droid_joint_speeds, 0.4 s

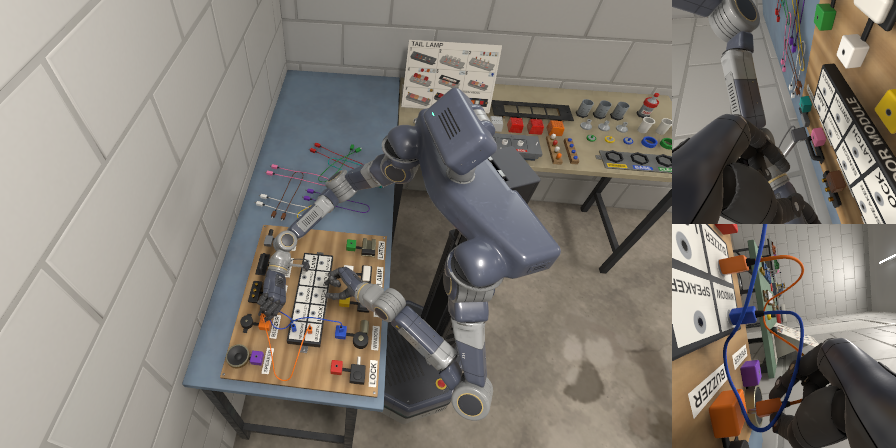R joints 43 43 -82 78 103 -30 -112, 580 -12 81, 69 33 -64, -13 93 35, 0, tips 12 35 124, 22 56 126, 7 45 63, -10 43 56, -22 42 51. L joints 75 40 -117 129 37 -40 -63, 372 -4 153, 77 -25 -59, 26 96 -8, 13, tips 15 -27 124, 15 -67 125, 7 -44 74, -10 -40 66, -21 -39 60. Torso joints 649. Base. Camera 535 610 1289, -18 -59 -79, -96 29 0

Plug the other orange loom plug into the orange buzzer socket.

[-0.01, -0.09, 0.10, -0.06, 0.12, -0.08, -0.15, 1.00, 0.000, 0.000, 0.000, 0.000, 0.000, 0.000, 0.000, 0.000, 0.000, 0.000, 0.000, 0.000, 0.000, 0.000, 0.000, 0.00, 0.00, 0.00, 0.00, 0.00, 0.00, 0.00, 0.86, 0.000, 0.000, 0.000, 0.000, 0.000, 0.000, 0.000, 0.000, 0.000, 0.000, 0.000, 0.000, 0.000, 0.000, 0.000, 0.000, 0.000, 0.000, 0.000]
